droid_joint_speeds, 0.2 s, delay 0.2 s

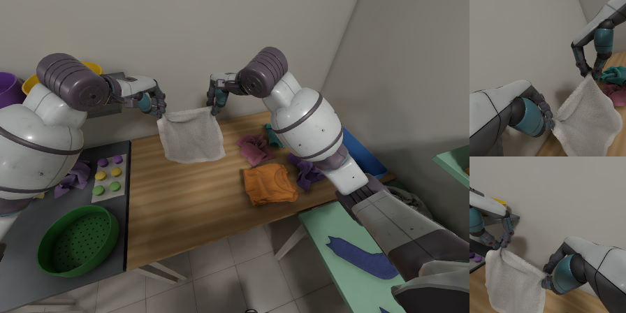R joints 55 26 -33 120 36 -83 41, 678 -2 310, 10 33 -94, 95 25 19, 0, tips 22 50 154, 32 66 155, 4 59 154. L joints 53 45 -27 124 43 -79 27, 674 185 314, 21 -7 -97, -91 34 -23, 0, tips 24 -57 152, 30 -75 153, 8 -66 156. Torso joints 526. Base. Head -7 51. Camera 156 -9 695, 62 -8 -78, -12 -99 0

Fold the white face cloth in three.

[0.00, 0.00, 0.00, 0.00, 0.00, 0.00, 0.00, 1.00, 0.000, 0.000, 0.000, 0.000, 0.000, 0.000, 0.000, 0.000, 0.000, 0.00, 0.00, 0.00, 0.00, 0.00, 0.00, 0.00, 1.00, 0.000, 0.000, 0.000, 0.000, 0.000, 0.000, 0.000, 0.000, 0.000, 0.000, 0.000, 0.000, 0.00, 0.00, 0.00]
